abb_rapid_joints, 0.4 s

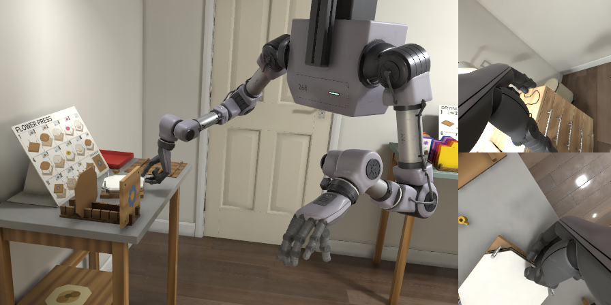R joints -24 51 108 36 -66 -137, 364 -551 59, 71 -34 -62, -56 26 -79, 10, tips 15 34 124, 22 59 125, 5 59 125, -11 40 64, -27 38 58. L joints -14 11 133 0 -69 0, 419 324 179, 23 18 -96, -97 9 -22, 96, tips 15 12 123, 26 -105 124, 5 -106 125, -16 -106 122, -40 -102 103. Torso joints 545. Base. Camera 1008 841 606, -57 -77 -28, -81 58 6
T_ROB_R: MoveAbsJ [-24.3,51.1,107.7,36.3,-66.1,-137.5], vmax, fine, tool0;
T_ROB_R: g_MoveTo 9.8;
T_ROB_R: Set_thumb [14.6,34.5,124.4];
T_ROB_R: Set_index [21.5,59.2,124.9];
T_ROB_R: Set_middle [5.0,59.3,125.1];
T_ROB_R: Set_ring [-11.4,40.0,63.5];
T_ROB_R: Set_little [-27.1,37.8,57.8];
T_ROB_L: MoveAbsJ [-14.2,11.1,133.5,-0.3,-69.0,0.0], vmax, fine, tool0;
T_ROB_L: g_MoveTo 96.0;
T_ROB_L: Set_thumb [15.0,12.0,123.1];
T_ROB_L: Set_index [25.9,-105.4,124.4];
T_ROB_L: Set_middle [5.0,-106.2,125.3];
T_ROB_L: Set_ring [-16.1,-106.3,121.7];
T_ROB_L: Set_little [-39.7,-102.0,103.2];
Set_torso [544.8];
Set_base [0.0,0.0,0.0];

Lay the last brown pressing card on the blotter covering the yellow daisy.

T_ROB_R: MoveAbsJ [-30.7,61.9,112.9,39.5,-61.6,-124.5], vmax, fine, tool0;
T_ROB_R: g_MoveTo 11.8;
T_ROB_R: Set_thumb [14.7,34.4,124.4];
T_ROB_R: Set_index [21.5,60.2,124.9];
T_ROB_R: Set_middle [5.0,60.4,125.1];
T_ROB_R: Set_ring [-11.4,40.0,65.5];
T_ROB_R: Set_little [-27.2,37.2,59.2];
T_ROB_L: MoveAbsJ [-14.1,10.9,133.4,-0.4,-69.0,-0.2], vmax, fine, tool0;
Set_base [0.1,0.2,0.0];
